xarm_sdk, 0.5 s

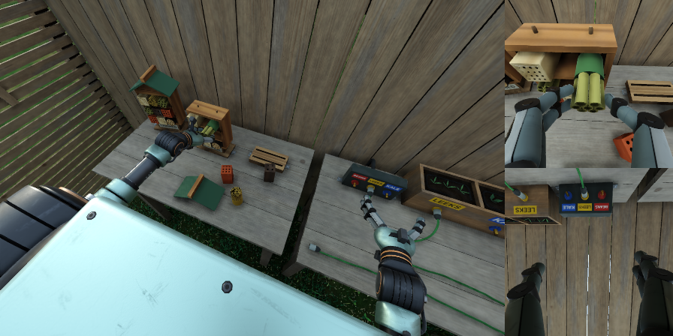R 478 -265 297, 96 -8 -28, 6 100 -7, 126, tips 0 -75 146, 12 74 147, -12 74 147. L 581 453 227, 80 5 -60, 2 -100 -5, 42, tips 0 30 145, 12 -30 147, -12 -29 146. Base. Camera 117 30 841, 52 22 -83, 40 -92 0
right.set_servo_cartesian([478.4, -264.7, 296.9, -165.8, 73.5, -169.9])
right.set_gripper_position(850)
right.move_thumb(0.0, -74.9, 145.6)
right.move_index(11.5, 73.7, 146.7)
right.move_middle(-11.5, 73.7, 146.7)
left.set_servo_cartesian([581.4, 452.8, 227.4, -175.3, -53.1, -2.5])
left.set_gripper_position(283)
left.move_thumb(0.0, 29.6, 144.9)
left.move_index(11.5, -29.7, 146.5)
left.move_middle(-11.5, -29.2, 146.2)
base.move(0.0, 0.0, 0.0)

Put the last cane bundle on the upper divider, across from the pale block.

right.set_servo_cartesian([478.8, -265.0, 296.6, -165.8, 73.5, -169.9])
right.move_index(11.5, 73.6, 146.8)
right.move_middle(-11.5, 73.6, 146.8)
left.set_servo_cartesian([631.4, 450.6, 226.3, -175.2, -53.2, -2.6])
left.set_gripper_position(185)
left.move_thumb(0.0, 6.3, 137.2)
left.move_index(11.5, -10.2, 141.5)
left.move_middle(-11.5, -10.5, 141.1)
